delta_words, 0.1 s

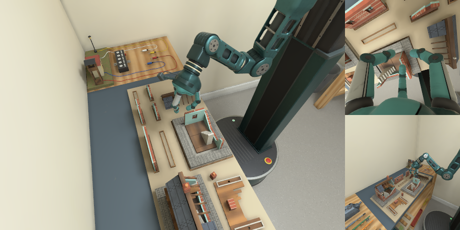R 12 559 467, -19 98 -7, 57 17 80, 40, tips 0 -28 153, 24 14 153, -25 14 153. Base. Camera 705, -3 80 60, 100 4 0

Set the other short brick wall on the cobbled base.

R left 51 down 3 away 14 tipaway 1 ccw 6 tipleft 3 close 1i500500500m500500500 B500500500
